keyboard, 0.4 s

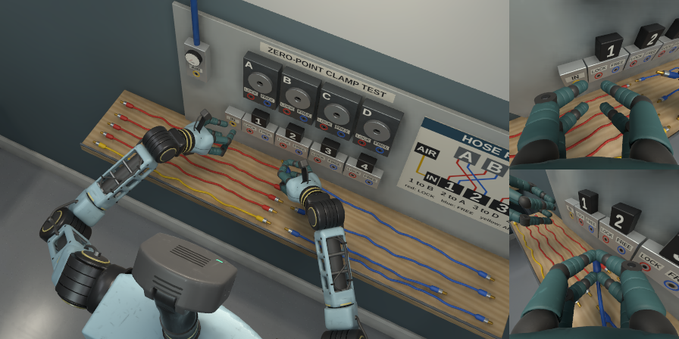R 117 1403 872, -33 47 82, 93 1 37, 0, tips 19 -2 131, 19 7 133, -19 11 131, -19 -1 131. L -49 1395 977, 66 53 52, 62 0 -78, 16, tips 19 16 131, 19 -16 131, -19 -16 131, -19 17 131. Base. Camera 1559, 2 85 53, 100 -2 0

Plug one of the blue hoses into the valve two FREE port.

R> a1 f4 w6 e16
